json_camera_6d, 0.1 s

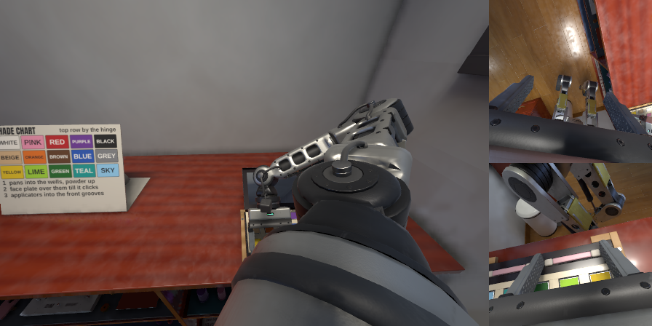R 72 244 430, 5 98 -20, -100 4 -4, 87. L -422 89 43, 0 83 56, 50 -49 72, 110. Base. Head -60 34. Camera 468, 0 -82 -57
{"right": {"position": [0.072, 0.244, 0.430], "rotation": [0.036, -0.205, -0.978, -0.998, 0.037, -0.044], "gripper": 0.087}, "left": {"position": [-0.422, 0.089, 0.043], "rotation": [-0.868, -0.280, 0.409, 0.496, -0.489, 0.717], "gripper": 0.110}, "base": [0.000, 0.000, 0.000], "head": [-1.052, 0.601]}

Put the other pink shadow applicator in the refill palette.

{"right": {"position": [0.072, 0.244, 0.431], "rotation": [0.029, -0.205, -0.978, -0.998, 0.044, -0.039], "gripper": 0.097}, "left": {"position": [-0.422, 0.089, 0.043], "rotation": [-0.868, -0.280, 0.409, 0.496, -0.489, 0.718], "gripper": 0.110}, "base": [0.000, 0.000, 0.000], "head": [-1.050, 0.600]}
